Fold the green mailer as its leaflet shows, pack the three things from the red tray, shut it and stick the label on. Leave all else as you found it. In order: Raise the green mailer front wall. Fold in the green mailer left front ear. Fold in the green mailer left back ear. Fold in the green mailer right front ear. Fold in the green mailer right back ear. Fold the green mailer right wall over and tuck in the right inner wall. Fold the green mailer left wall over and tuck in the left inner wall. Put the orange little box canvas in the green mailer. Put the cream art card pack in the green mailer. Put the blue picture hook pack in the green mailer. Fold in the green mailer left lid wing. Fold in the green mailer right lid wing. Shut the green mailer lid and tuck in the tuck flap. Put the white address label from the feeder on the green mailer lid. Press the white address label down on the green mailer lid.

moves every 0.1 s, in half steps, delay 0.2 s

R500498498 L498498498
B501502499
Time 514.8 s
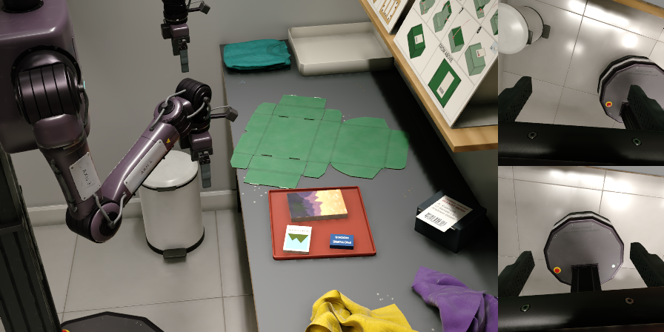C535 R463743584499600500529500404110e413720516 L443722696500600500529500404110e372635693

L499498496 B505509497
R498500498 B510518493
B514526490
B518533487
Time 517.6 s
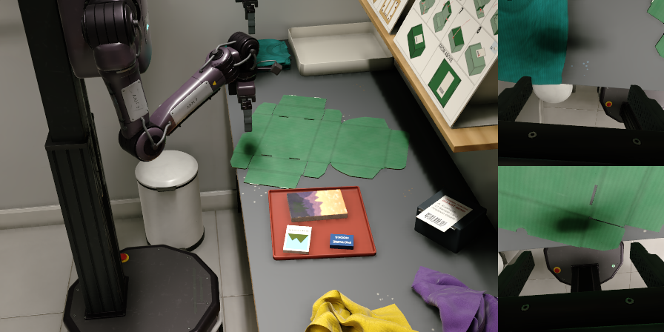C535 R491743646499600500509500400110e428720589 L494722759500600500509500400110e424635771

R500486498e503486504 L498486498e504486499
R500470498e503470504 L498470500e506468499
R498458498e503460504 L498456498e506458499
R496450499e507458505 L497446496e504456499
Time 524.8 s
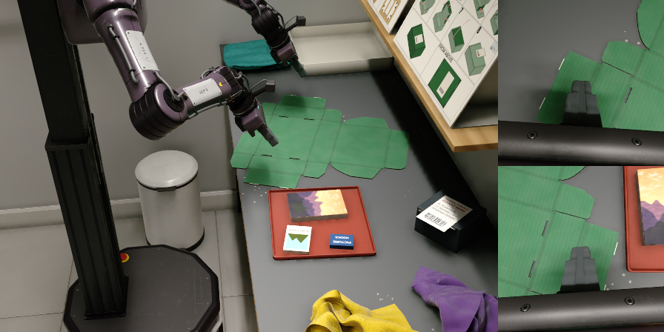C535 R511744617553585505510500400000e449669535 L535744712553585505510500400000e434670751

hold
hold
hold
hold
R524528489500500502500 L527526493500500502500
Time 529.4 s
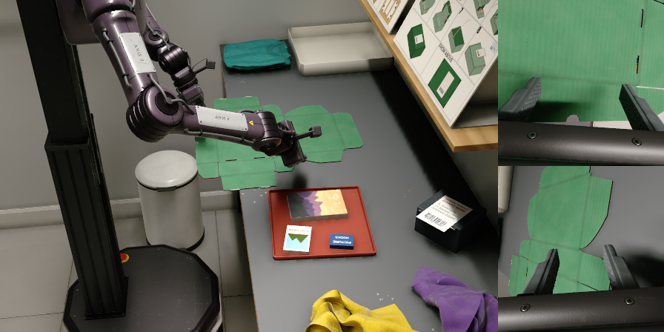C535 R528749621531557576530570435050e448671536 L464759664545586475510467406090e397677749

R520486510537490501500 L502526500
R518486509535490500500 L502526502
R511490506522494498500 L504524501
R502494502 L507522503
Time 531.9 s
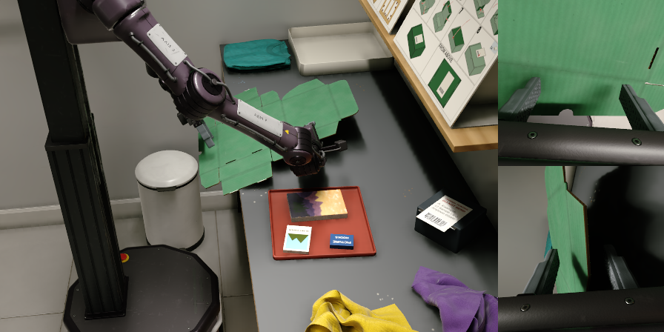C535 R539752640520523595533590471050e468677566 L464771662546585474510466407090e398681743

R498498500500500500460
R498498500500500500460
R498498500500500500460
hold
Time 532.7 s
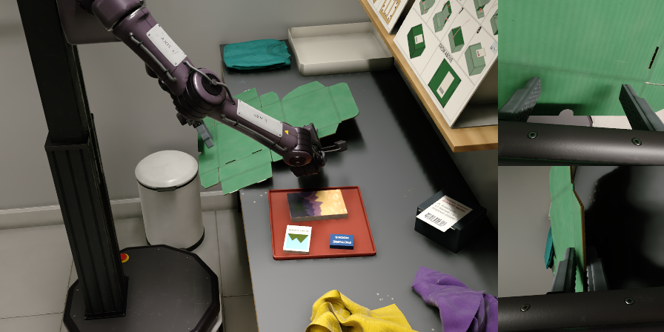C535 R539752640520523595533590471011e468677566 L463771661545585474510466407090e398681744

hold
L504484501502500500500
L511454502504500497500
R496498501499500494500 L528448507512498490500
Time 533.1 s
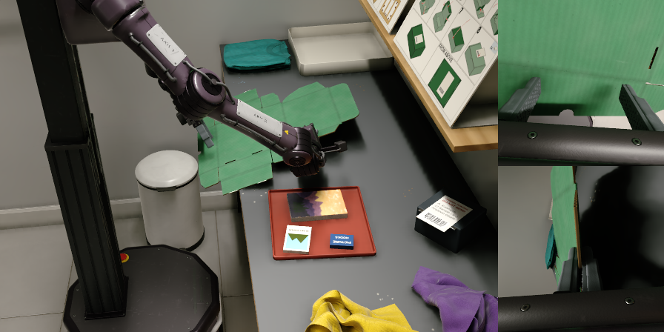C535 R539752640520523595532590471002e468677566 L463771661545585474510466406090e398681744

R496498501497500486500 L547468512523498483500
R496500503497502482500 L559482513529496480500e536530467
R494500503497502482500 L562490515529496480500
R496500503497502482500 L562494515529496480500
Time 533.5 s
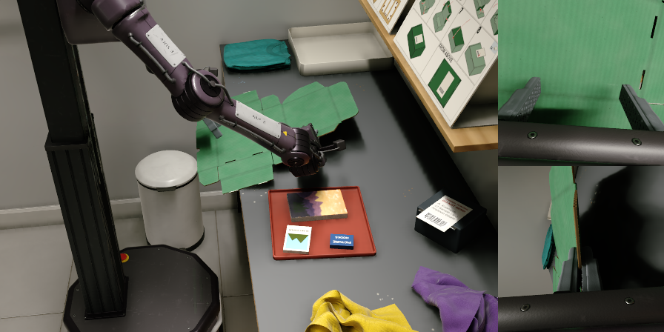C535 R539752640522523595538588470002e467678566 L472762663553583485509477403090e399682743

R497502505498500480500 L559496513530494478500
R497498505499500484500 L545510510524496477500
R496498503 L521530506512498477500
L503538504505498481500
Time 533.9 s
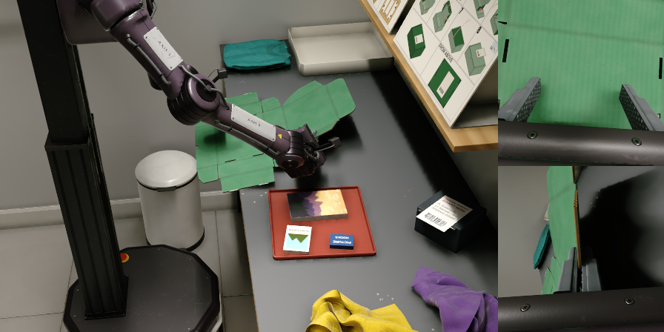C535 R538752641525521595548582469002e464679564 L485761666566575505510497401090e408689733

L496534501502500489500
L498520498
L496516501
L496516501
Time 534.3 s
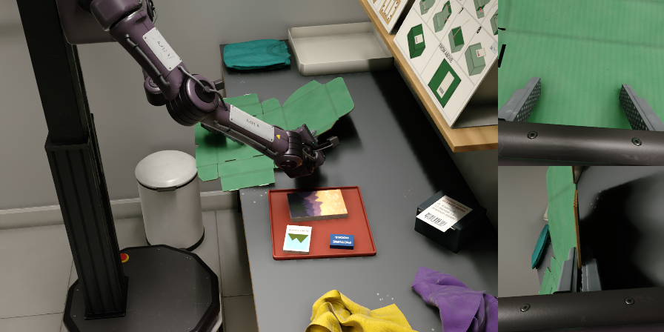C535 R538752641526521594550581468002e464680564 L487767667575566508511500401090e409692726

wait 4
R502496502
hold
hold
R481480497501498484511
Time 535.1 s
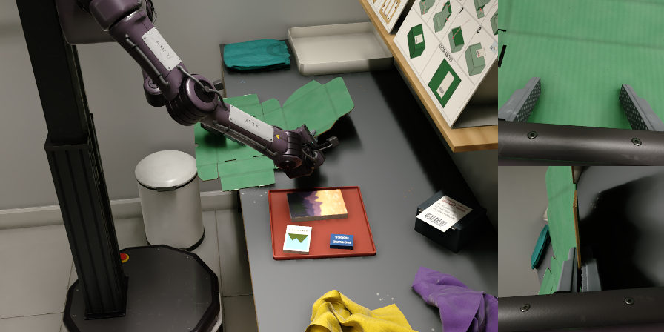C535 R538753641526521594549581468002e464680564 L487767667575565508511500401090e409693726

R462462493500494467500
R453462490498488466500
R456466492494484469500e490480449
R463470497490482469500e502472455
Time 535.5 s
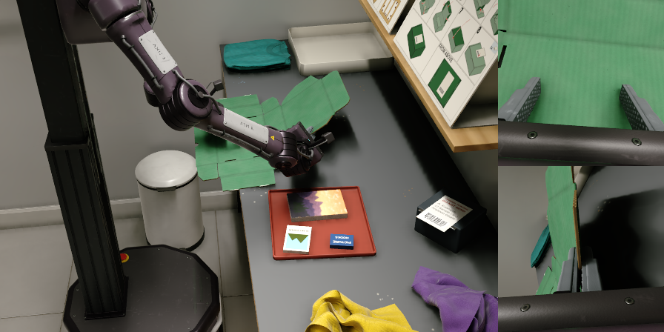C535 R535748641527517595559574469003e459680558 L487768667575565508511500401090e409693725

R463472497489480472500e503474461
R463474497487480472500e501474463
R463478499486482470500e502472465
R461480499486484470500
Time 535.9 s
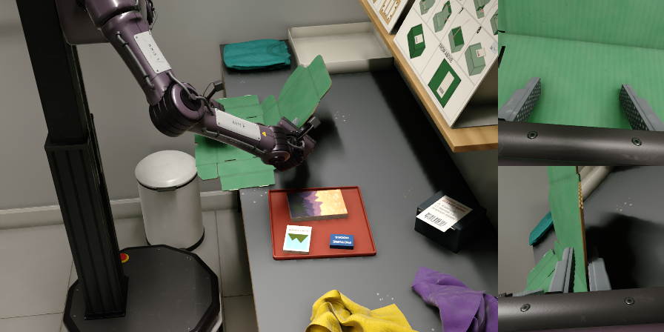C535 R527742639519518596578556474014e457675547 L487768666575565508510500401090e409693725

R459482498486484470500
R459486498486484470500
R461488497486486470500
R459490498486486470500
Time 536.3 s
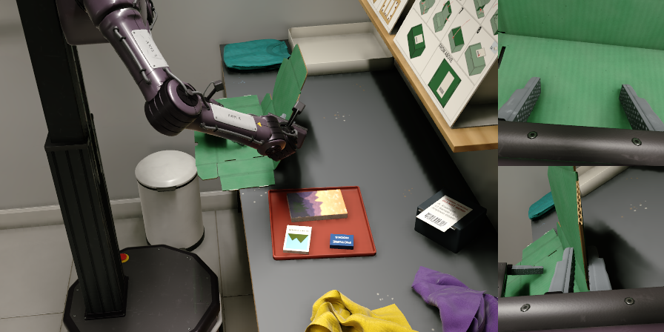C535 R518738638512526596592534480014e457669539 L487768666575565508510500401090e409693725

R457492498484488470500
R457496498484490470500
R459500498486490468500
R457502498486490468500
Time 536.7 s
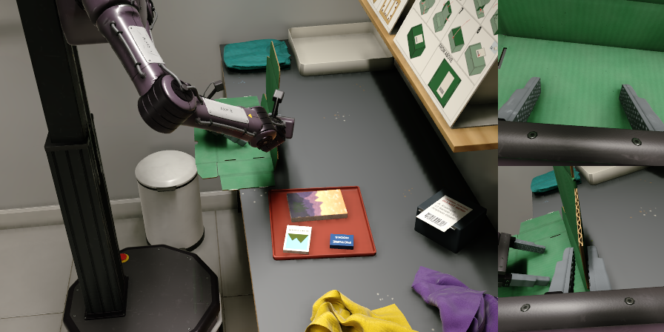C535 R510736638509535593599509487014e455664533 L488768666575565508510500401090e409693725

R457504498488490468500
R459508498488492468500
R458512496488492468500
R459514498488494468500
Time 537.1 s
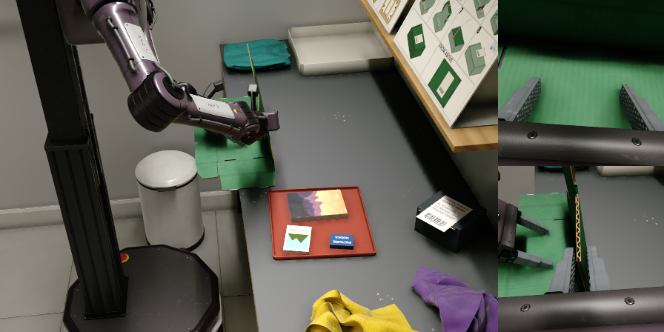C535 R501736637513543590598483494014e451660528 L487768666575565508510500401090e409693725

R461516497489496465500
R461520497489496465500
R461522497489498465500
R463524499489498465500
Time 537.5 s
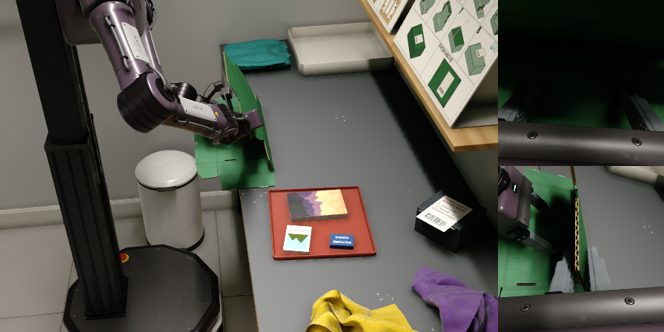C535 R492739636520547586591458501014e446659525 L487768666575565508510500401090e409693725

R467524500492498469500
R480516502496500480500
R496502501499500496500
R515486503503500514500
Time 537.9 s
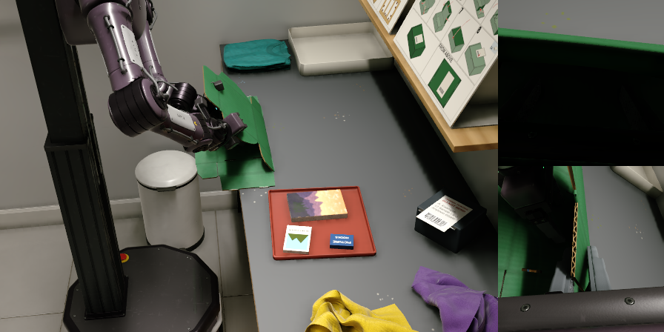C535 R485745635531547583577437507013e442661525 L487768666575565508510500401090e409693725

R532474506507500529500e524482500
R538472507509500535500e529482503
R538476505509502535500
R538480505511504535500
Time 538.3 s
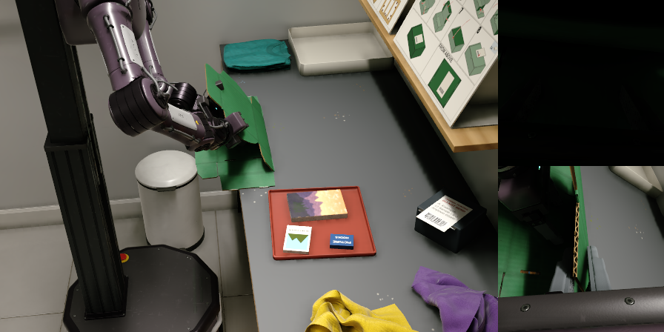C535 R487742636528547584582443505013e444660525 L487768666575565508510500401090e409693725

R536484506511504535500
R536486506511504535500
R538486507512506532500
R538490507512508532500
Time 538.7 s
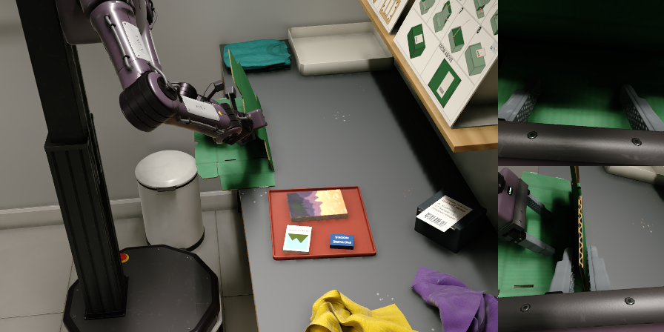C535 R496738636517546587594467499013e449659526 L487768666575565508510500401090e409693725

R538494507512508532500 L494512503499500506500
R538496505514508532500 L494514503499500514500
R540498505514510532500 L494514503499502525500e510494519
R540502507514510530500 L494514503497502529500
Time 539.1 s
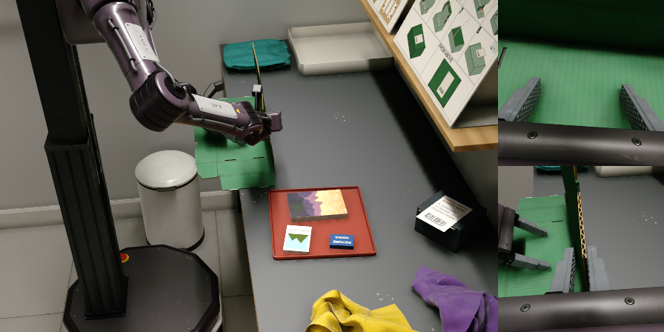C535 R505736637511540591599493491013e453661530 L487768666575566508510500401090e409693725

R538506507516510530500 L495516505497502529500
R538506507516512530500 L495516505497502529500
R536510506514514530500 L495516505497502529500
R536512506512514530500 L495516505497502527500
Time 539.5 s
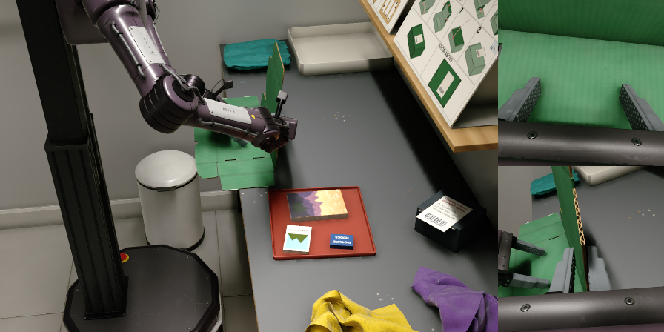C535 R514736638509531595597518485013e456666536 L488768666562578506510500401090e411691729

R533512500511514528500 L495518505497502527500
R516500468507510515500 L497518505497502527500
R496486434 L497518505499502525500
R477484423495500495500 L495518505499502516500
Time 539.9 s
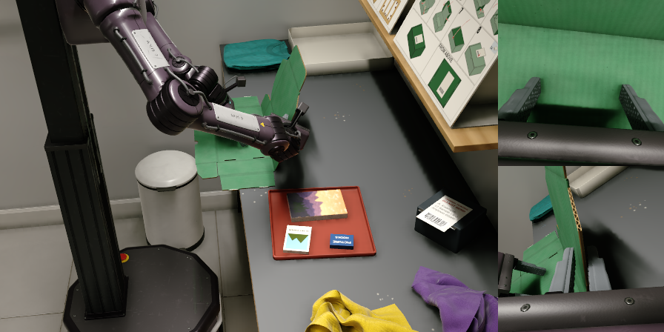C535 R522739639513524596588542478013e458671543 L488769666546589504510500401090e409692728

R467488433489498486500
R458496459484498479500e470462451 L495516505
R450504485481498473500e472466460
R448508495480498471500
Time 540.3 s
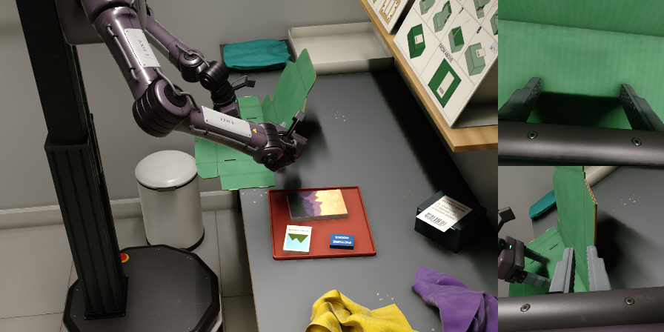C535 R518736623515526595589538476013e451666533 L488769666535594503510500401090e406693724

R448508495478498470500
R450508495478498470500
R448510495478498471500
R449510497478498471500
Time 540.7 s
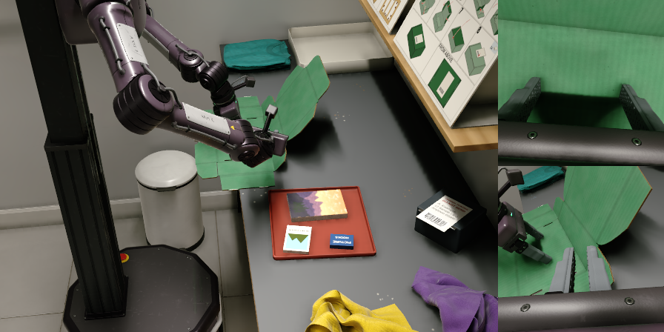C535 R507738621520538590595514473013e445659525 L488769666535594503510500401090e406693724

R449508499478498471500
R448510504478498471500
R446510506478498470500
R443512511478498470500
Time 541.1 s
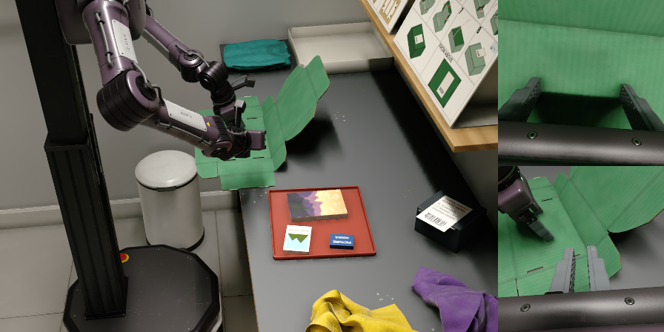C535 R496740620529547583596488474013e439654520 L488769666535594503510500401090e406693724

R444514517478498471500
R441516521478498471500
R440516526478498470500
R438516530478498470500
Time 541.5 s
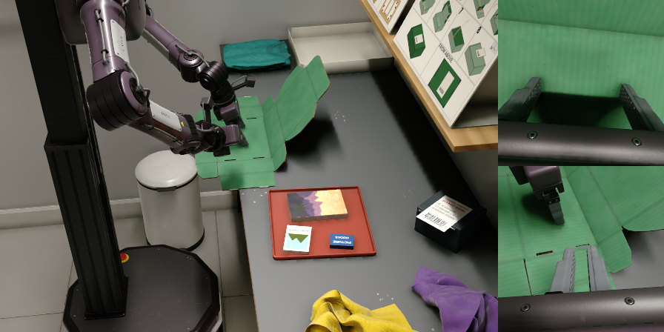C535 R484743622539553575591463480013e434654519 L488769666535594503510500401090e406693724

R437518534478498471500e482548524
R436520538478498471500
R436520538478498470500
R434524539478498470500
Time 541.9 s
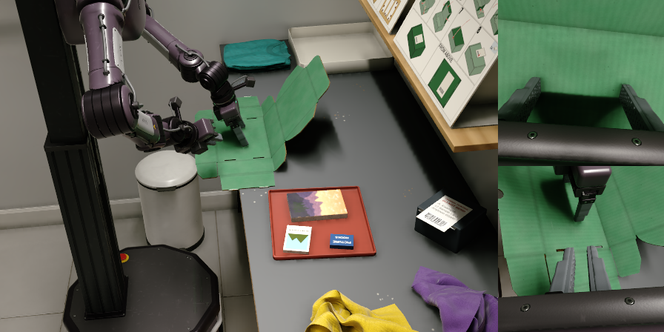C535 R470747628550556566580441490013e430662522 L488769666535594503510500401090e406693724

R438532538478498471500
R455552531484498481500
R471566522492498489500
R488544512
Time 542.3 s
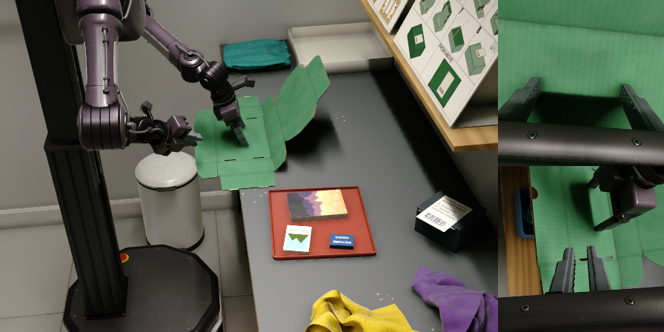C535 R456752636561554558565424502013e421676533 L488769666535594503510500401090e406693724

R497514505
hold
hold
hold
